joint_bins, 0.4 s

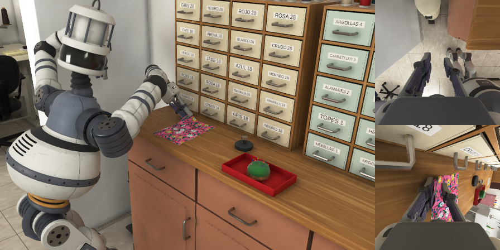R joints 132 -20 66 45 -93 -111 50, 517 -36 888, 24 -68 -70, -2 -72 69, 18. L joints 170 61 75 104 -54 -115 48, 319 300 1030, 0 0 -100, 0 -100 0, 30. Torso joints 370. Camera -454 -1087 1462, 62 67 -40, 73 -68 0

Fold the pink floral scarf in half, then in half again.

141 149 147 166 139 147 149 38 128 128 128 128 128 128 128 63 128
